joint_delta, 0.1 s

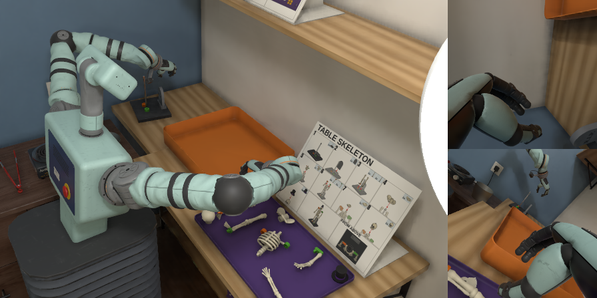R joints 116 91 -120 104 -28 66 77, 439 -247 150, -12 34 -93, 16 93 32, 41, tips 12 9 104, 18 62 105, 4 62 105. L joints -24 126 34 112 78 -66 51, 523 434 220, 18 63 -75, -98 22 -5, 25, tips 13 -20 105, 18 -58 106, 4 -58 106. Torso joints 210. Base. Camera -268 -1131 1059, 47 67 -57, 83 -56 2

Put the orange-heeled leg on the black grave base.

R486480486540466463518489t500507500i500497500m500498500 L537524511513561453510501t500500500i500500500 B500500500
